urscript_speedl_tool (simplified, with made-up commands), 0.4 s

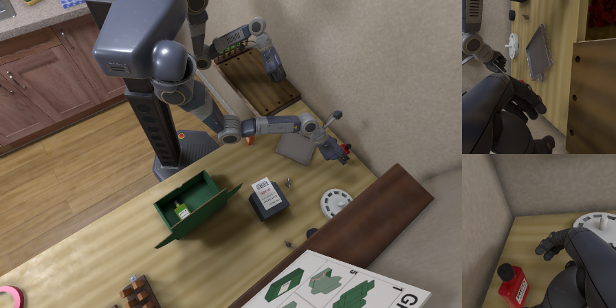R 537 854 435, 65 71 28, 40 0 -92, 75, tips 15 2 124, 23 92 125, 6 92 125, -10 40 66, -22 39 59. L 279 811 795, 61 79 7, -4 -6 100, 30, tips 15 -24 124, 21 -69 125, 4 -70 126, -12 -70 122, -27 -72 109. Base. Camera 953, 7 90 42, 100 -7 0

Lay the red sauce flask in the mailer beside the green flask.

right: speedl(in_tool([0.002, 0.000, 0.106, 0.00, 0.00, 0.00]), a=5)
right: rq_move(57)
right: set_thumb([0.000, 0.000, 0.000])
right: set_index([0.000, 0.000, 0.000])
right: set_middle([0.000, 0.000, 0.000])
right: set_ring([0.000, 0.000, 0.000])
right: set_little([0.000, 0.000, 0.000])
left: speedl(in_tool([0.000, 0.001, 0.001, 0.00, 0.00, 0.00]), a=5)
left: rq_move(175)
left: set_thumb([0.000, 0.000, 0.000])
left: set_index([0.000, 0.000, 0.000])
left: set_middle([0.000, 0.000, 0.000])
left: set_ring([0.000, 0.000, 0.000])
left: set_little([0.000, 0.000, 0.000])
set_base([0.000, 0.000, 0.000])
